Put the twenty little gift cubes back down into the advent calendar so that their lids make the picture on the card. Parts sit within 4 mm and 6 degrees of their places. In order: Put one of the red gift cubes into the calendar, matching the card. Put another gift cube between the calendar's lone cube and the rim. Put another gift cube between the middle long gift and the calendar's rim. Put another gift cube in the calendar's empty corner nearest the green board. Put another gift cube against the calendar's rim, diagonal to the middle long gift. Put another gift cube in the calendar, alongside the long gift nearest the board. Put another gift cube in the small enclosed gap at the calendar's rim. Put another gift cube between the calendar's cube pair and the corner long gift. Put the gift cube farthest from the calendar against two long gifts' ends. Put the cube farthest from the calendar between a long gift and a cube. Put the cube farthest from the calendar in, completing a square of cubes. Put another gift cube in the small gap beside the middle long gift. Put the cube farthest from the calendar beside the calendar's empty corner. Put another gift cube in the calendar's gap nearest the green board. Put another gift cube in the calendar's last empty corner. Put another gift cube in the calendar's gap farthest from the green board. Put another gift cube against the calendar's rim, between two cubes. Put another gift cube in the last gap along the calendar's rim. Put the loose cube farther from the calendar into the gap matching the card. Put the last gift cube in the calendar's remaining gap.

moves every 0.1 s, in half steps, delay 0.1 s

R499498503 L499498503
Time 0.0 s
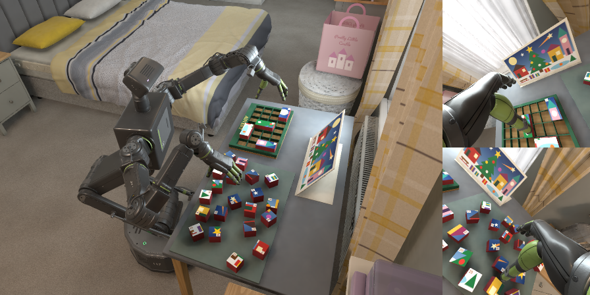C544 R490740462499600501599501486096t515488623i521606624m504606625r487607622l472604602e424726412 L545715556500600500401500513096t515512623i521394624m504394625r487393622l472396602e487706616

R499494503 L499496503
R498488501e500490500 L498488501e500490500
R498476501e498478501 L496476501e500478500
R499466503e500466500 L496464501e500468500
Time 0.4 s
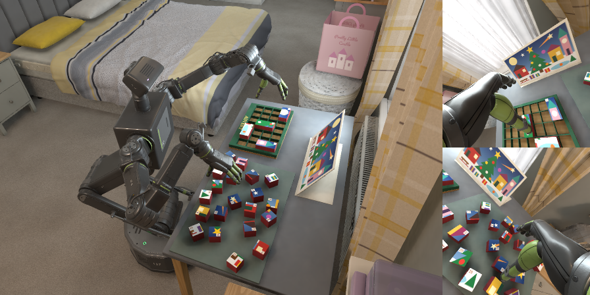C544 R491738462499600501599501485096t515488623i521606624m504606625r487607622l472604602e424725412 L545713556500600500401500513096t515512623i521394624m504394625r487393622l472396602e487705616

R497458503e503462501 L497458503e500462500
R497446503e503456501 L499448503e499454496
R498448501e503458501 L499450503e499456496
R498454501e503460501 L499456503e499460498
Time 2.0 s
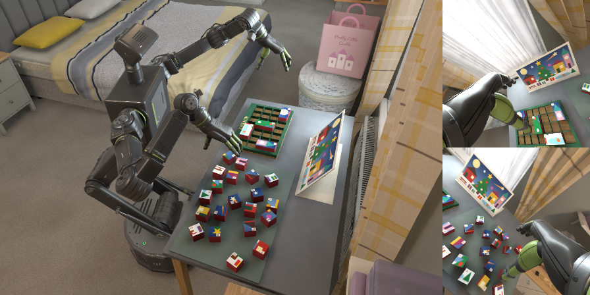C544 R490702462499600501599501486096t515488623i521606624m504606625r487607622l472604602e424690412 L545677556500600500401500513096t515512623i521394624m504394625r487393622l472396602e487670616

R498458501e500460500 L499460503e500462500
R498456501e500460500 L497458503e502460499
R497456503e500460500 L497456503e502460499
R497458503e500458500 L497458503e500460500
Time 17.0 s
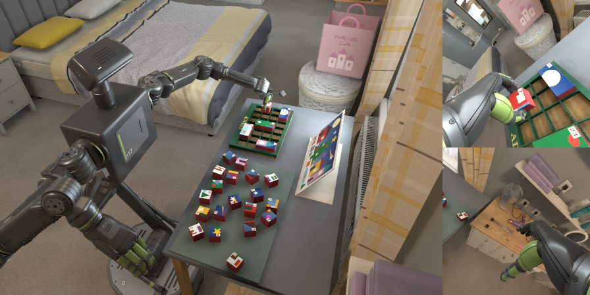C544 R434687352500600500593500463096t515488623i521606624m504606625r487607622l472604602e349680351 L547766613495599512463509408041t515482624i523426625m506426625r490458556l478459551e468693588

L497528503500500500500
L500526500
L500520496
L500512494
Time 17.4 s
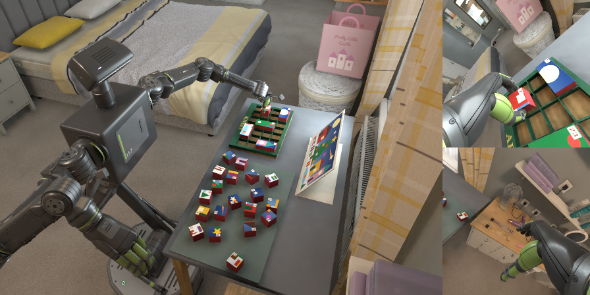C544 R434687352500600500593500463096t515488623i521606624m504606625r487607622l472604602e349680351 L547772613495599512463509408041t515482624i523426625m506426625r490458556l478459551e468695587

L500508494
L500508496499500498500
L500506500492500497500
L498504505487500494500
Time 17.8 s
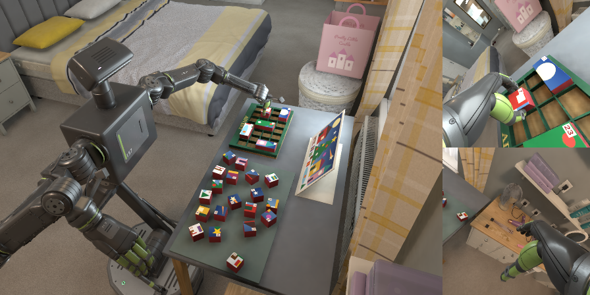C544 R434687352500600500593500463096t515488623i521606624m504606625r487607622l472604602e349680351 L547774612496599511463509408041t515482624i523426625m506426625r490458556l478459551e469696586

L495504509484500493500
L495502509486500493500
hold
L498498501
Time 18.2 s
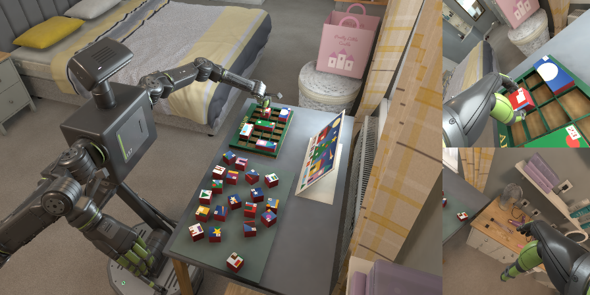C544 R434687352500600500593500463096t515488623i521606624m504606625r487607622l472604602e349680351 L547775613501600501463501407041t515482624i523426625m506426625r490458556l478459551e467696588

hold
Lt500486498i501507499m499507498r500499500l500499500
hold
hold
L498496501
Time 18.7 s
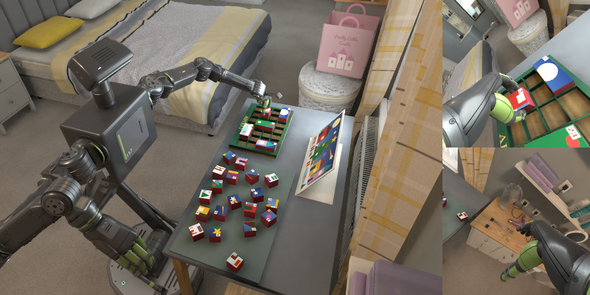C544 R434687352500600500593500463096t515488623i521606624m504606625r487607622l472604602e349680351 L547775613501600501463501407041t515482624i525426625m506426625r490457556l478458551e467696589

hold
hold
hold
L498506501
L498512501
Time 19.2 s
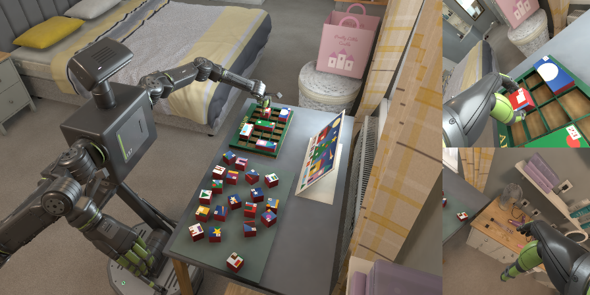C544 R434687352500600500593500463096t515488623i521606624m504606625r487607622l472604602e349680351 L547775613501600501463501407041t515482624i525427625m506426625r490457556l478458551e467695589

L498512501
L498508501t501489498i499504499m500505499
L498504501t500496500i500501500m500502500
Lt500501500i500499500m500499500
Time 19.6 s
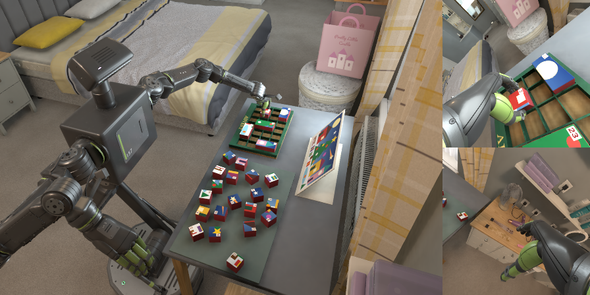C544 R434687352500600500593500463096t515488623i521606624m504606625r487607622l472604602e349680351 L547778614500600501463501407041t515482624i525427625m506426625r490457556l478458551e467697588

Lt500503500i500497500m500497500
Lt500503500i500497500m500497500
L499498498
L499492498t500504500i500495500m500495500r500501501l500501501
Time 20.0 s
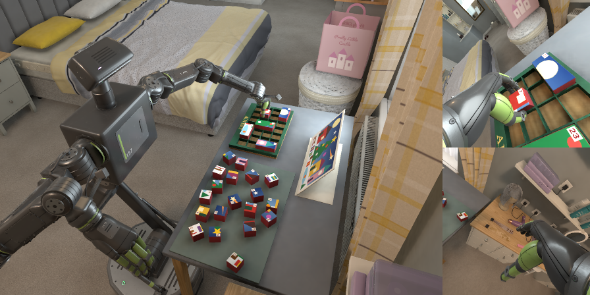C544 R434687352500600500593500463096t515488623i521606624m504606625r487607622l472604602e349680351 L547778614501600501463501407047t515485624i525424625m506424625r490457556l478458551e467697588

L499468498t500503500r500502504l500500503
L497444497500502500500i499496500l500501504
L492444486500508500500r500501507l501502506
L486460469500518500500
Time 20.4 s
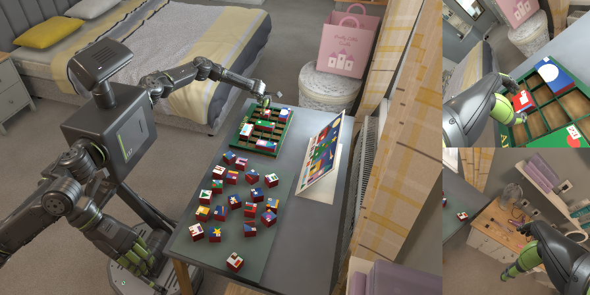C544 R434687352500600500593500463096t515488623i521606624m504606625r487607622l472604602e349680351 L547772613501600501463501407055t515489624i524419625m506419625r490459559l478459554e465694590

L475476443500534500500r500500504l500500502
L466486419500550500500t500499500r500500502l500500501
L458492400498560501500
L452496390498566501500r500500501
